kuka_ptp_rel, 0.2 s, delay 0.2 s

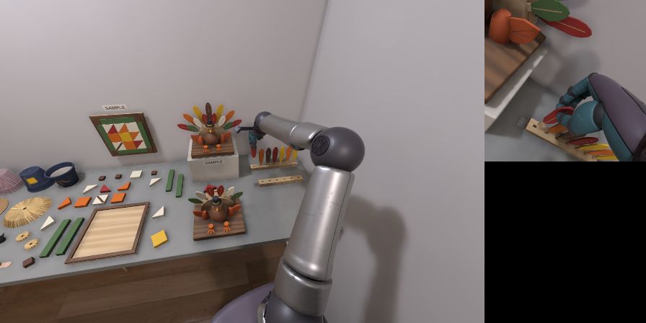R joints 42 42 41 74 -42 34 18, 701 -178 162, 7 -5 -100, 98 -18 8, 0, tips 15 39 124, 23 53 125, 6 53 125, -10 42 56, -22 41 51. Torso joints 545. Base. Head -20 40. Camera 23 123 681, 72 -26 -64, -34 -94 0

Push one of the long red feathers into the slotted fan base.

PTP_REL {A1 -7.26, A2 -4.30, A3 -3.62, A4 1.28, A5 -5.53, A6 5.35, A7 4.22}
